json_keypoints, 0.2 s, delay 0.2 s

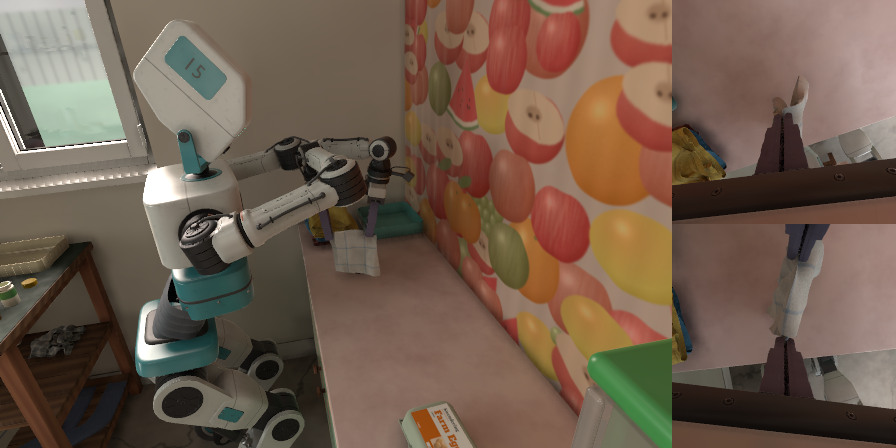R 394 12 160, 10 -6 -99, -44 -90 1, 2. L 507 -43 167, -16 8 -98, -45 -89 0, 2. Base. Camera 62 -1010 701, 30 85 -43, 93 -36 -8
{"right": {"points": [382.3, 19.5, 278.7, 399.1, 22.0, 159.4, 389.2, 2.0, 159.6]}, "left": {"points": [526.2, -52.4, 284.6, 501.8, -53.0, 166.6, 511.7, -33.4, 166.5]}, "base": [0.0, 0.0, 0.000]}

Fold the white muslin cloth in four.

{"right": {"points": [379.3, 20.1, 294.7, 397.6, 24.0, 175.5, 386.7, 2.1, 175.7]}, "left": {"points": [524.2, -52.0, 298.6, 501.3, -51.3, 180.4, 510.2, -33.4, 180.5]}}
